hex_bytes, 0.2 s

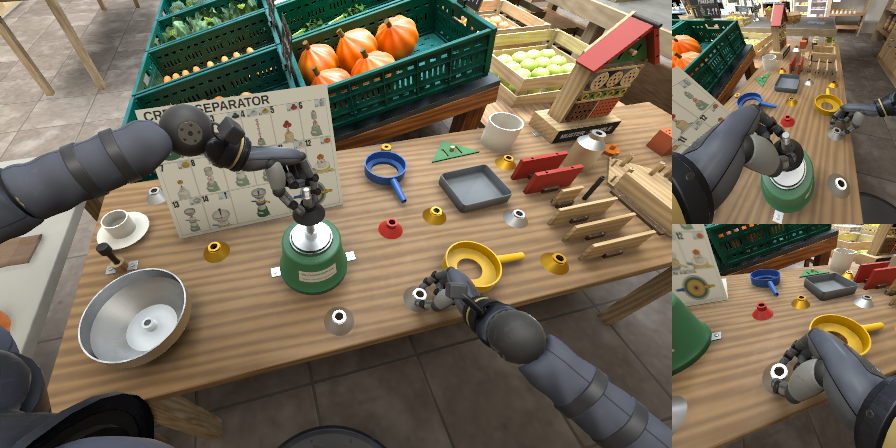R 182 600 307, -53 82 22, 38 -1 93, 13, tips 16 26 123, 15 64 125, 7 44 67, -10 41 60, -21 40 54. L -52 416 394, 43 83 -36, -67 3 -74, 12, tips 15 -28 124, 16 -64 126, 7 -45 63, -10 -43 56, -22 -42 51. Base. Head 14 50. Camera 1405, 0 77 64, 100 0 0

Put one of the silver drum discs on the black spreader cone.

800800800800800800FFF80080080080080080080080080080080080080080080073780C926800800800FED800800800800800800800800800800800800800800800800800800800800
